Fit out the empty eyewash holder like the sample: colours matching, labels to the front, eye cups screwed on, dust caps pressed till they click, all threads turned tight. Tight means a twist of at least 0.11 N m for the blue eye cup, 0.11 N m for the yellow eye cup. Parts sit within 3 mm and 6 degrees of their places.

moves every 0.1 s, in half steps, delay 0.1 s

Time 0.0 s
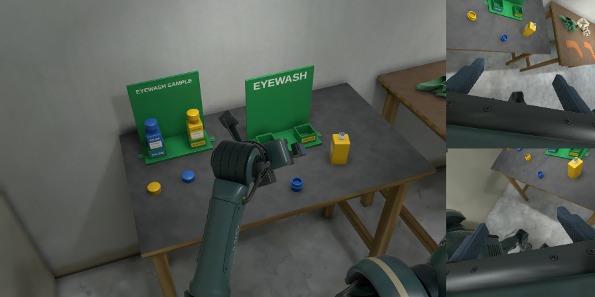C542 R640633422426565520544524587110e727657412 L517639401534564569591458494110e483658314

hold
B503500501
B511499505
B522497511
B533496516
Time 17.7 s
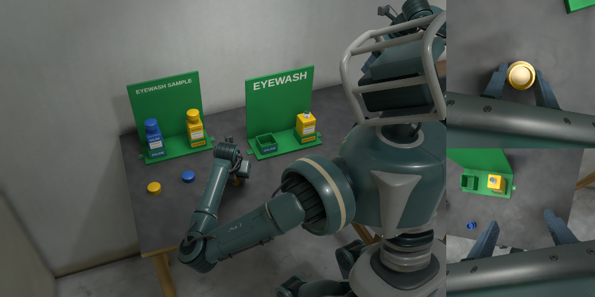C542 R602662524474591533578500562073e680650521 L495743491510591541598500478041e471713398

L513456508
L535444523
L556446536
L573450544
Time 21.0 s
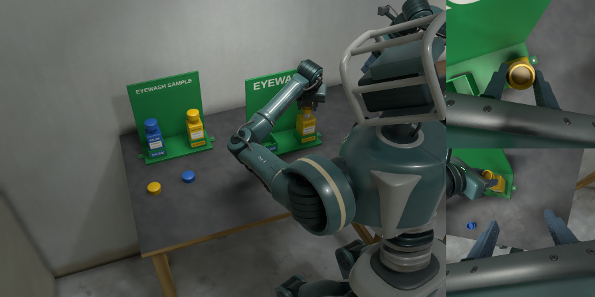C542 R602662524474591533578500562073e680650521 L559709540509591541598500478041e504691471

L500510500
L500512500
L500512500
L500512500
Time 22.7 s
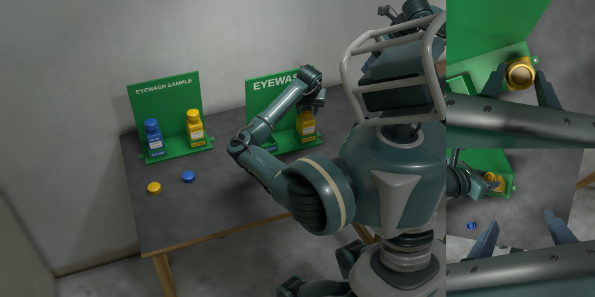C542 R602662524474591533578500562073e680650521 L559714540509591541598500478050e503693470

hold
L500500500500504500500
L502500500500524500500
L502502500500546500500
L502502500498570500500
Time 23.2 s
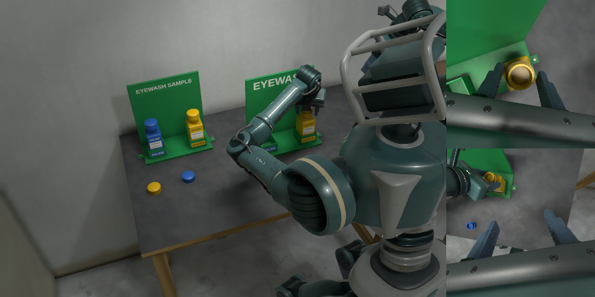C542 R602662524474591533578500562073e680650521 L559714540512591541596500471053e502693470

L502500498496582501500
L500500498486564512500
L500500498476538525500
L499500496471524532500
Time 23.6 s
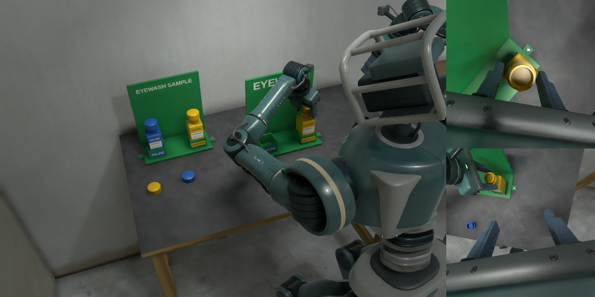C542 R602662524474591533578500562073e680650521 L559714540526593526570500429053e502690471

L497502496473518535500
L494502497478516529500e553444525
L496500497485516522484
L496498499492532513500
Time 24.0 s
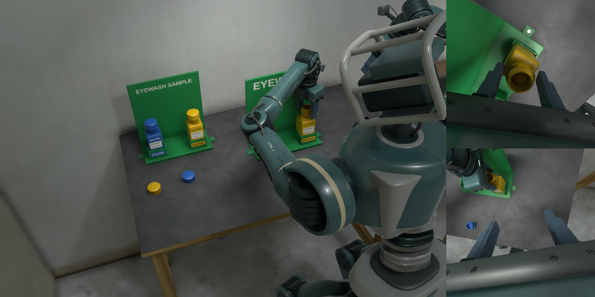C542 R602662524474591533578500562073e680650521 L559714539506600504558500419053e514678478

L500500500497556506500
L500500502500582500500
L500500500502602498500
L500502500502614498500
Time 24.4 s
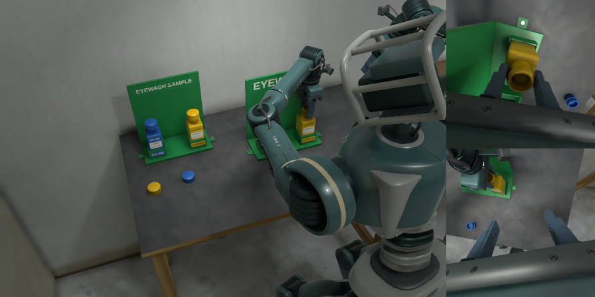C542 R602662524474591533578500562073e680650521 L559714539500600499523499403041e518675479

L500502500500618500494
L500500502500616500500
L500500502500614498500
L500500500500616498500
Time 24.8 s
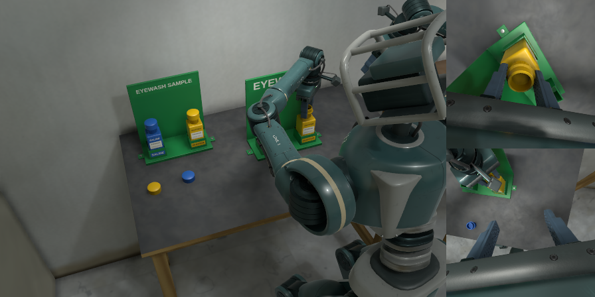C542 R602662524474591533578500562073e680650521 L559714539500600500442500418041e517673479

L500502500502616498500
L500502500502618500500
L500502500500612500500
L500500502500594500500
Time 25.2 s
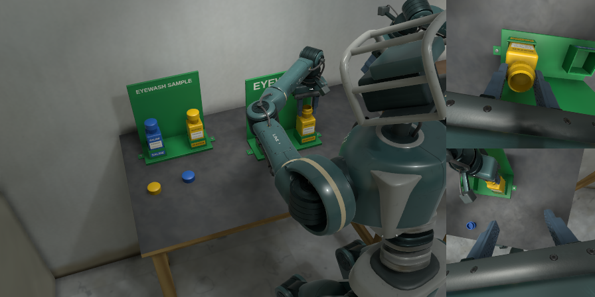C542 R602662524474591533578500562073e680650521 L559714539500600500400500491041e516672478

L500500500500566498511
L500500500500514500500
L500500500500460500500
L500500500500418500500
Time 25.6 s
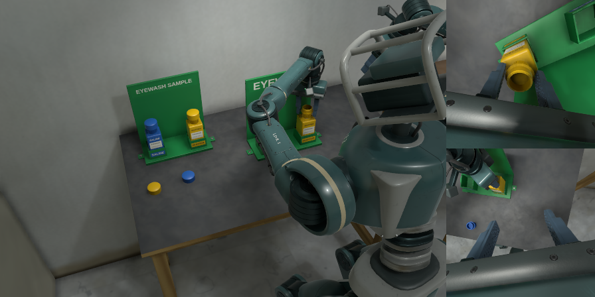C542 R602662524474591533578500562073e680650521 L559714539500600500406500535051e516671478

L500500500500394500500e502508502
L500500500500384500500
L500502500498382500500
L498500500498384502500
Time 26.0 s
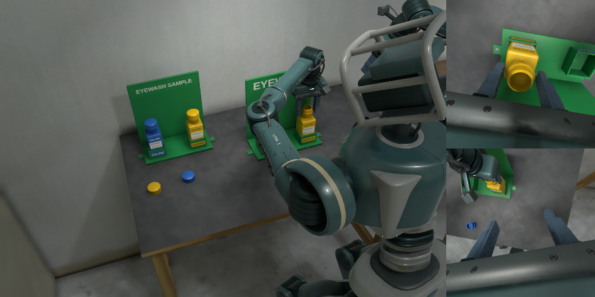C542 R602662524474591533578500562073e680650521 L559714539500600500406500465052e517672478

L500500500500384502500
L502500500500382500500
L500500500500380500500e502510500
L500500500500382500500
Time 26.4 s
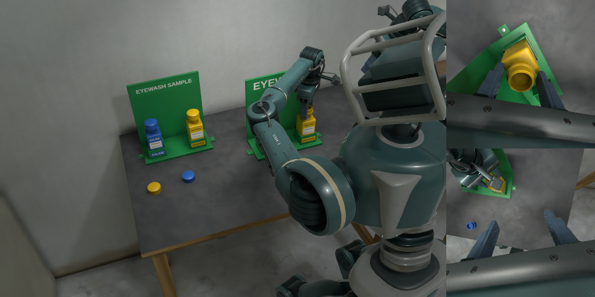C542 R602662524474591533578500562073e680650521 L559715539500600500465500406052e517673479

L500500500500386502500
L500500500500404502500e498490500
L500500500500428500500
L500500500500460500500
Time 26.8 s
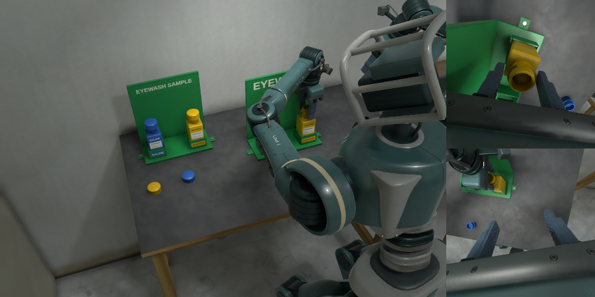C542 R602662524474591533578500562073e680650521 L559715539500600500543500410052e517673479

L500500500500486500500
hold
hold
L500500500500526500485
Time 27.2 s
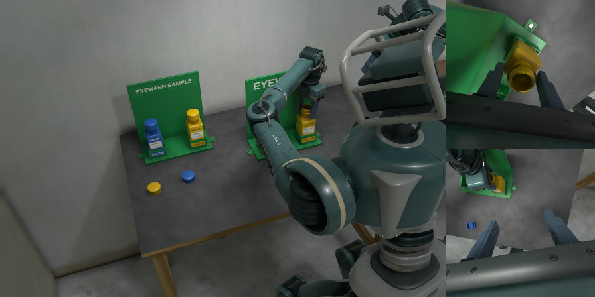C542 R602662524474591533578500562073e680650521 L559715539500600500559500419052e517673479

L500500500500556498500
L500500500500586498500
L500500500500606500500
L500500500500616500500
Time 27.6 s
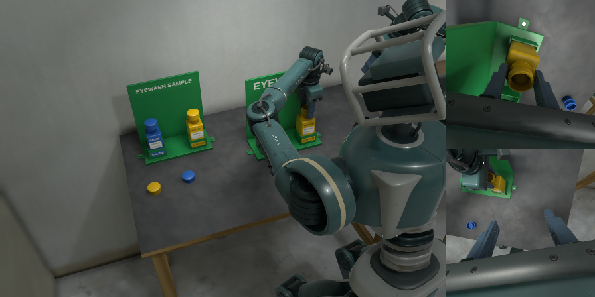C542 R602662524474591533578500562073e680650521 L559714539500600500525500403041e516672478

L500500500500616500494
L498500500500618498500
L498500500500618500500
L500500500500618500500
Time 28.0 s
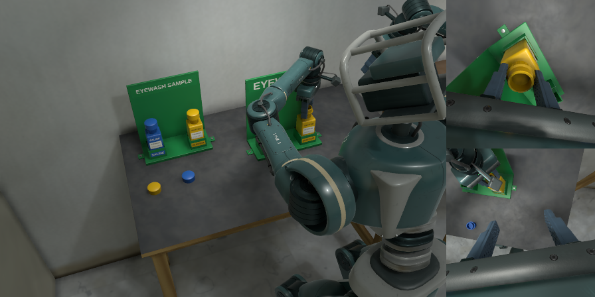C542 R602662524474591533578500562073e680650521 L559715539500600500443500418041e516671478

L500500500500618500500
L500500500500618500500
L500500500500614500500
L500500500500596500500
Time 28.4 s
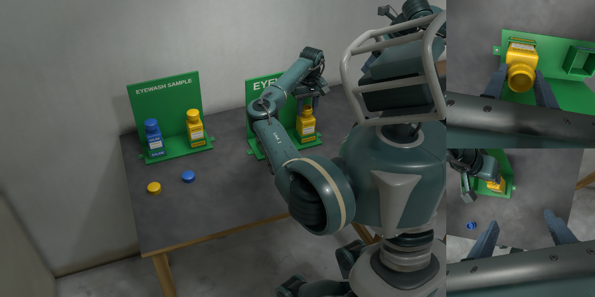C542 R602662524474591533578500562073e680650521 L559715539500600500401500490041e517670478

L498500500500566500511
L498500500500514500500
L500500500500460500500
L500500500500418500500
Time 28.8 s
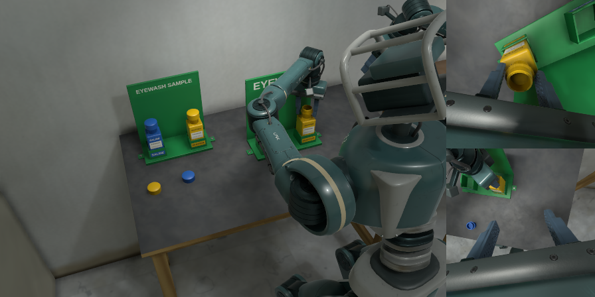C542 R602662524474591533578500562073e680650521 L559715539500600500406500535052e516670478

L500500500500394500500e502508502
L500500500500386500500
L500500500500382500500
L500500500500382502500
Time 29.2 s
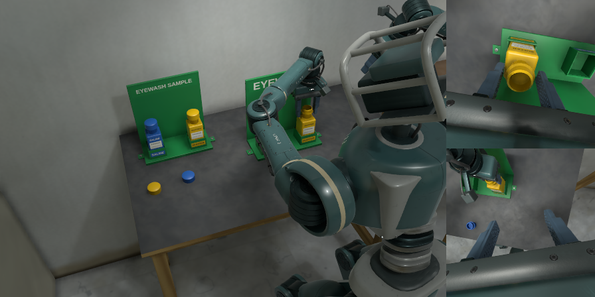C542 R602662524474591533578500562073e680651521 L559715539500600500406500466052e516671478

L500500500500382500500
L502500500500382500500
L500500500498384500500
L500500500498382500500
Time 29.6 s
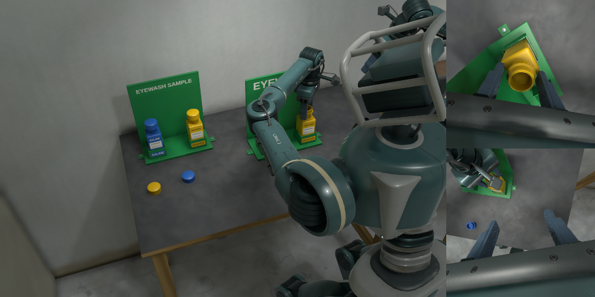C542 R602662524474591533578500562073e680650521 L559715539500600500465500406052e516671478

L500500500500386500500e500510502
L500500500500404502500
L500502500500432502485
L500502500500486500500
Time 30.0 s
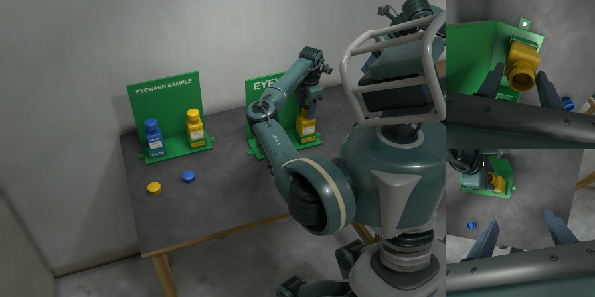C542 R602662524474591533578500562073e680650521 L559715539500600500543500410052e517672479

L500500500500540500500
L498500500500582500500
L500500500500606500500
L500500500500616498494
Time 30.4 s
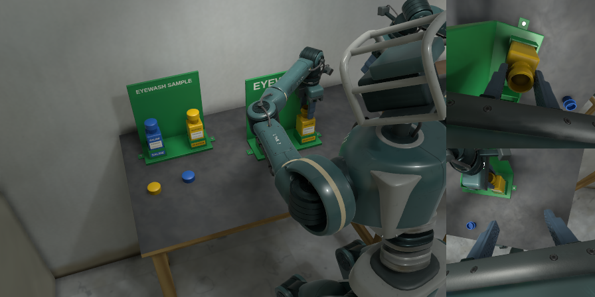C542 R602662524474591533578500562073e680650521 L559715539500600500526500403041e517672479

L500500500500618498500
L500500500500616498500
L500500500500618500500
L500500500502618500500
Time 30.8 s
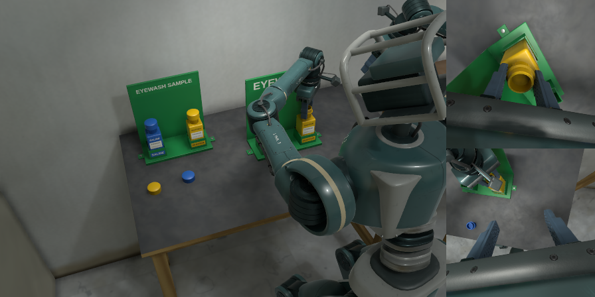C542 R602662524474591533578500562073e680650521 L559715539500600500444500417041e517671478

L500500500500618498500
L498500500500618498500
L500500500500614500500
L500500500500596500500
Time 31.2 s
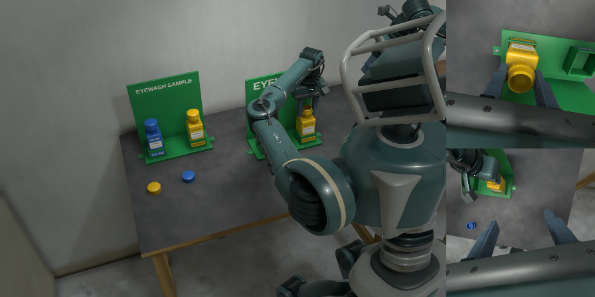C542 R602662524474591533578500562073e680650521 L559715539500600500401500489041e516670478

L500500500500572500500
L500500500500540500500
L500500500500514500500
hold
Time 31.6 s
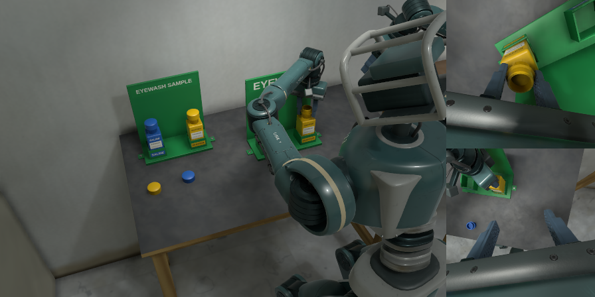C542 R602662524474591533578500562073e680650521 L559715539500600500409500542041e516670478

hold
L500500500500474500511
L500500500500444500500
L498500500500414500500e498510500
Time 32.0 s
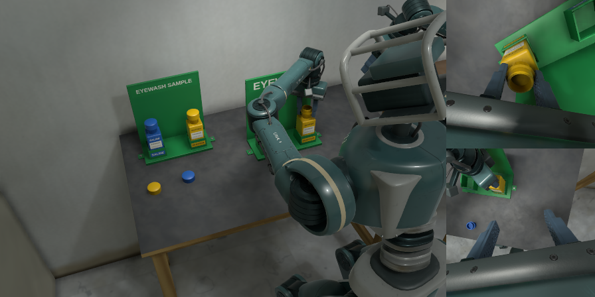C542 R602662524474591533578500562073e680650521 L559715539500600500407500537042e516670478

L500500500500394500500
L500500500500384500500
L500500500500382500500
L500500500498382500500
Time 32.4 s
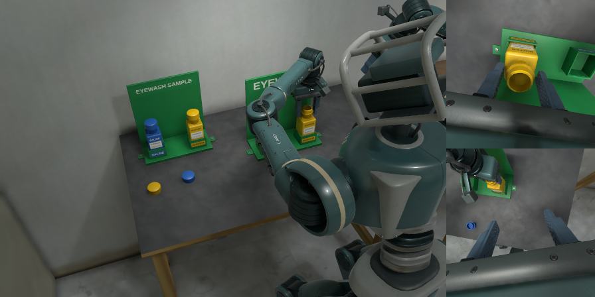C542 R602662524474591533578500562073e680650521 L559715539500600500406500466052e516671478

L500500500498384500500
L502500500500382502500
L500500500500382502500
L500500500500384500500
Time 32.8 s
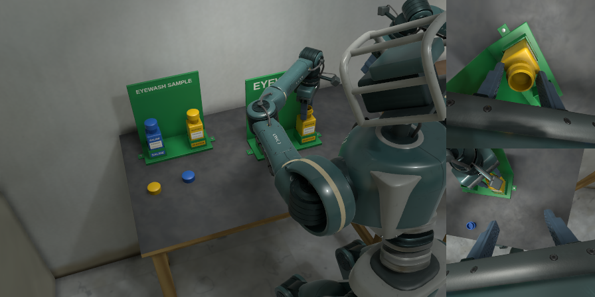C542 R602662524474591533578500562073e680650521 L559715539500600500466500406052e516671478

L500500500500384500500
L500500500500402500500e500510502
L500500500500432500485
L500500500500488500500
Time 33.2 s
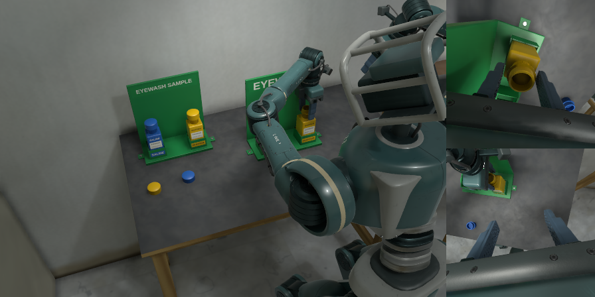C542 R602662524474591533578500562073e680650521 L559715539500600500544500410052e516672478

L500500500500540500500
L500500500500582500500
L500500500500606500500
L500500500500614500494
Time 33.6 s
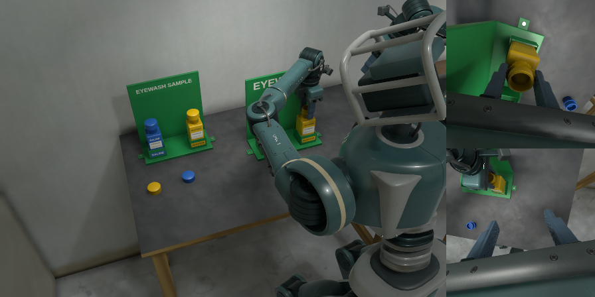C542 R602662524474591533578500562073e680650521 L559715539500600500525500403041e516672478

L500500500500616500500
L500500500500618498500
L500500500500618498500
L500500500500616500500
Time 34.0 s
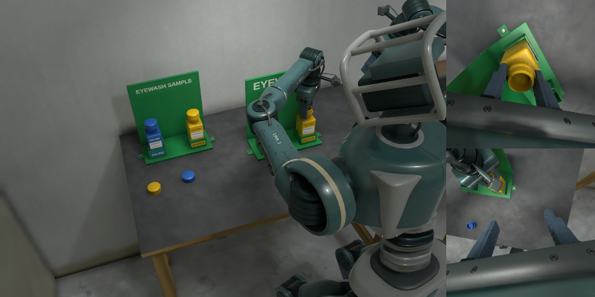C542 R602662524474591533578500562073e680650521 L559715539500600500443500418041e516671478

L500500500500618500500
L500500500500618500500
L498500500500614498500
L498500500500596498500
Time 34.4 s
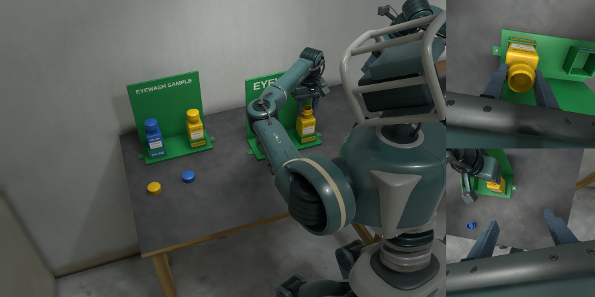C542 R602662524474591533578500562073e680650521 L559715539500600500401500490041e516670478

L500500500500568500511
L500500500500514502500
L500500500500460500500
L500500500500418500500e502508502
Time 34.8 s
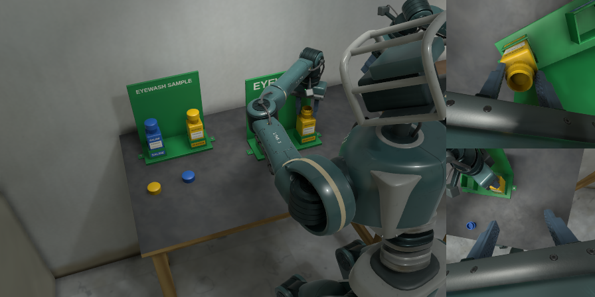C542 R602662524474591533578500562073e680650521 L559715539500600500406500535052e516670478

L500500500500394500500
L500500500500386502500
L500502500498384500500
L500502500498384500500
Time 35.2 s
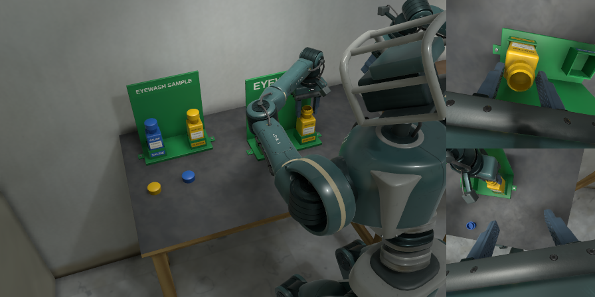C542 R602662524474591533578500562073e680650521 L559715539500600500406500466052e516671478

L500500500500382500500
L500500500500382502500
L500500500500382502500
L500500500500382500500
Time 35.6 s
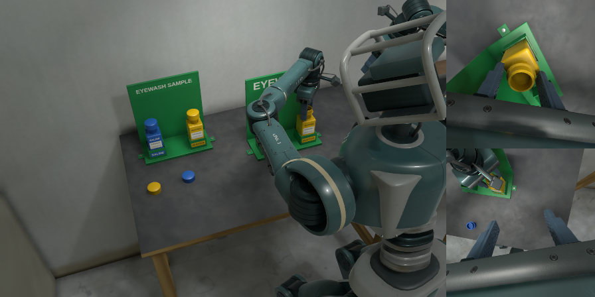C542 R602662524474591533578500562073e680650521 L559715539500600500465500406052e516671478

L500500500500386500500e498510502
L500500500500404500500
L502500500500428500500
L500500500500462500500
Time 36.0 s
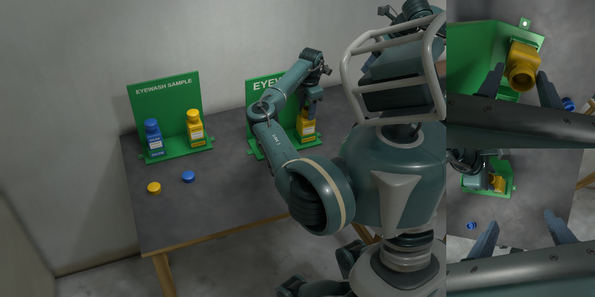C542 R602662524474591533578500562073e680650521 L559715539500600500544500410052e516673478

L500500500500486500500
hold
hold
L500500500500528500485
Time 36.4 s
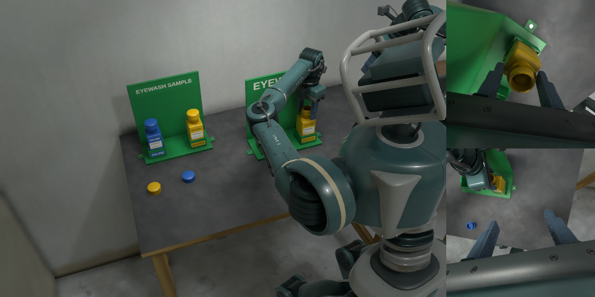C542 R602662524474591533578500562073e680650521 L559715539500600500559500419052e516673478

L500500500500556500500
L500500500500584500500
L500500500500606500500
L498500500500616500500
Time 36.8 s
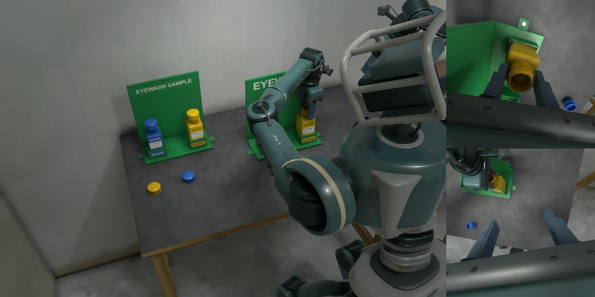C542 R602662524474591533578500562073e680650521 L559715539500600500526500403041e517672478

L498500500500618498500
L500500500500620498494
L500500500500618500500
L500500500502616500500
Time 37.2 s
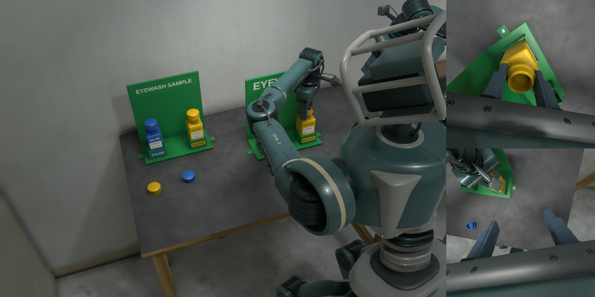C542 R602662524474591533578500562073e680650521 L559716539500600500443500418041e516671478

L500500500500616500500
L498500500500618500500
L500500500500616500500
L498500500500598500500
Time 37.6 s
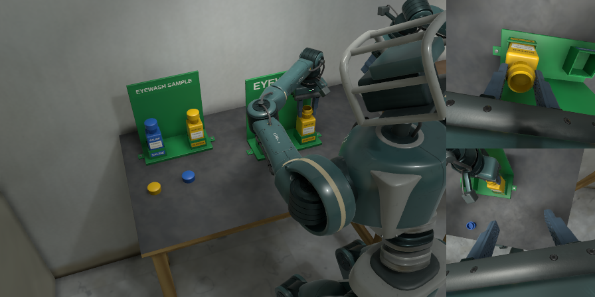C542 R602662524474591533578500562073e680650521 L559716539500600500401500489041e516671478

L498500500500568500511
L498500500500514500500
L500500500500460500500
L502500500500418500500e500508500
